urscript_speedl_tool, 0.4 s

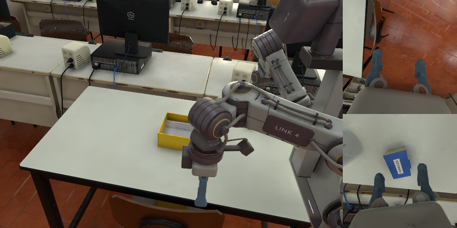R 388 761 1078, 0 100 0, -98 0 -20, 72. L 79 495 424, 0 100 0, -8 0 -100, 72. Base. Camera 833, 2 59 81, 100 -3 0

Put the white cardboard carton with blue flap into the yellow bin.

speedl(in_tool([0.002, 0.003, 0.082, 0.00, 0.00, 0.00]), a=5) # right
rq_move(0) # right
speedl(in_tool([0.000, 0.000, 0.000, 0.00, 0.00, 0.00]), a=5) # left
rq_move(0) # left
set_base([0.000, 0.000, 0.000])
